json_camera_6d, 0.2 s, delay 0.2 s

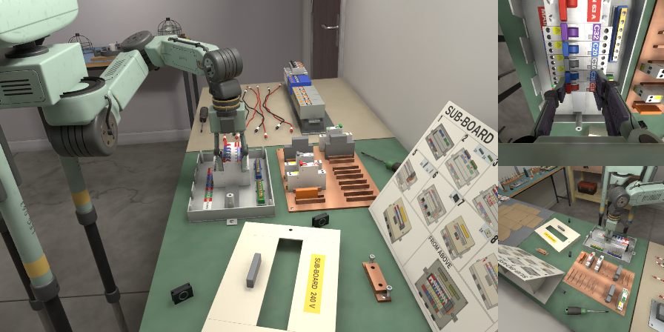R -42 -8 991, 6 88 47, 100 -7 -1, 44. Base. Camera 527, -6 -88 -47
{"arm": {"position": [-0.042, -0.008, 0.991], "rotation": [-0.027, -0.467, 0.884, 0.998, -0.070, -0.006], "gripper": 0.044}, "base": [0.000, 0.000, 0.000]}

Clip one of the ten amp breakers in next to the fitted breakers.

{"arm": {"position": [-0.042, -0.009, 0.990], "rotation": [-0.027, -0.459, 0.888, 0.998, -0.062, -0.002], "gripper": 0.062}, "base": [0.000, 0.000, 0.000]}
